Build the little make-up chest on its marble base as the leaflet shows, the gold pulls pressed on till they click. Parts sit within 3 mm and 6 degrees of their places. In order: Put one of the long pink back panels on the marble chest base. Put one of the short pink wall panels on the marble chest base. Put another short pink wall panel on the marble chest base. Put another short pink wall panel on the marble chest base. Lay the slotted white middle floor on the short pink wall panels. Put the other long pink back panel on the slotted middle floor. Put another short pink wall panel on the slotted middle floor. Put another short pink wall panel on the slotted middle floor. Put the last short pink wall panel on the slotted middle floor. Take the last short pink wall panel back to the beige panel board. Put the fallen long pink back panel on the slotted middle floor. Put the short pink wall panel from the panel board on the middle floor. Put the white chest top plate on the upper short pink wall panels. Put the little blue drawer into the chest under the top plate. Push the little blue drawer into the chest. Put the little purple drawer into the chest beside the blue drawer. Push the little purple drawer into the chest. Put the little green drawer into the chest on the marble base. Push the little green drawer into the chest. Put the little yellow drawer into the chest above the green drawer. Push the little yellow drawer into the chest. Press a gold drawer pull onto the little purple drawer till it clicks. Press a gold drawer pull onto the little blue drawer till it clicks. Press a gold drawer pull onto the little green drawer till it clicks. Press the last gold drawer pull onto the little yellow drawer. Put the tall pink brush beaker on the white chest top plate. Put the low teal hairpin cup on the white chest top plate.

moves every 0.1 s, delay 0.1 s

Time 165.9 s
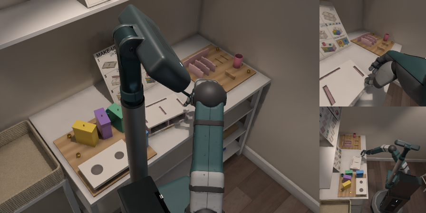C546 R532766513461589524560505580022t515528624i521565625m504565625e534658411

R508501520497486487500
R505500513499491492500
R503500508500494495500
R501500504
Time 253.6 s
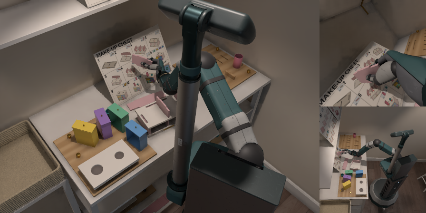C546 R478744560411510545546507589003t515537624i521555625m505555625e535670463

hold
hold
R507501505500501500500 B500500500
R516504511500503499500
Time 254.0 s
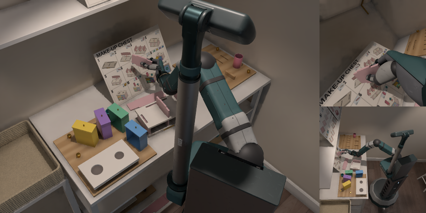C546 R478744560411510545546507589003t515537624i521555625m505555625e535670463

R530508520501505498500
R544512529501508498500
R557516535501510498500
R566521537501511497500
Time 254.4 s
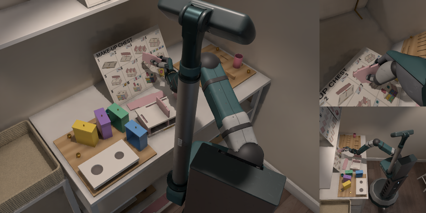C546 R494748571416511554554504584003t515537624i521555625m505555625e539674467

R569525534500511497500
R570529531500511497500
R569532527500511497500
R568535524500510497500
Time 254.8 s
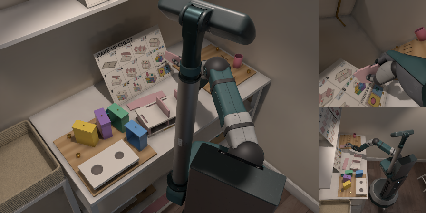C546 R523760586427515566567501574003t515537624i521555625m505555625e551685475

R563535520501509497500
R556534515500508498500
R540531509500506499500
R525528505500504499500
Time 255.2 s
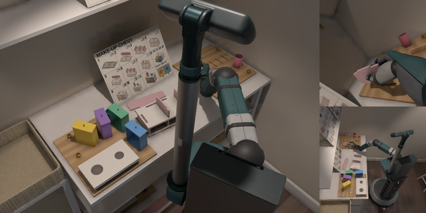C546 R548775595436517575576499565003t515537624i521555625m505555625e562700480

R513521502
R506513500
R503505500
R501502500
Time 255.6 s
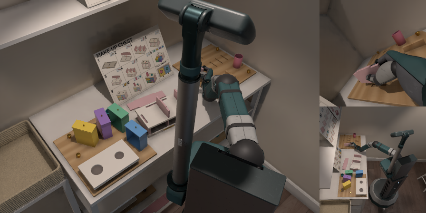C546 R552783595438517576577498563003t515537624i521555625m505555625e565710480

hold
hold
R501504499
R502509498501500501500
